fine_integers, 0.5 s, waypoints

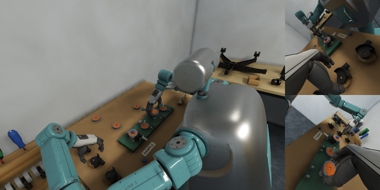R 443 -48 84, 0 0 -100, 22 98 0, 43, tips 16 16 124, 21 75 126, 4 74 125. L 520 351 69, 0 0 -100, 14 99 0, 66, tips 15 -6 124, 21 -87 125, 4 -87 126. Base. Camera 79 534 630, 52 -67 -53, -81 -59 -4
44318,-4781,8435,3444,31222,20,4345,1551,1567,12434,2123,7453,12558,366,7370,12525,51982,35129,6937,-2234,-31313,-54,6587,1489,-611,12418,2103,-8706,12538,364,-8689,12554,0,0,0

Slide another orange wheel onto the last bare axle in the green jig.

44297,-4768,4791,3476,31211,28,2853,1634,2745,12261,2094,6826,12457,417,6851,12428,51984,35119,6925,-2233,-31310,-56,6603,1500,-533,12420,2098,-8702,12533,367,-8659,12555,-1,0,0
